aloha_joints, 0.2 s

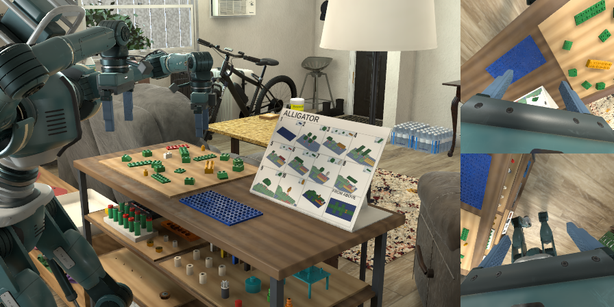R joints 124 39 -89 115 -56 98 -101, 332 -120 327, 0 0 -100, 0 -100 0, 110. L joints 107 52 -95 103 -78 96 -126, 451 241 226, 0 0 -100, -5 100 0, 91. Torso joints 384. Base. Camera 825 -1292 590, -18 95 -27, 98 18 -1
[1.872, 0.904, -1.661, 1.794, -1.358, 1.673, -2.202, 0.83, 2.160, 0.676, -1.550, 2.014, -0.983, 1.714, -1.754, 1.00, 0.384, 0.000, 0.000, 0.000]

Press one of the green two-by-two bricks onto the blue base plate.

[1.853, 1.052, -1.677, 1.929, -1.393, 1.653, -2.121, 0.47, 2.160, 0.676, -1.550, 2.015, -0.983, 1.715, -1.754, 1.00, 0.384, 0.000, 0.000, 0.000]
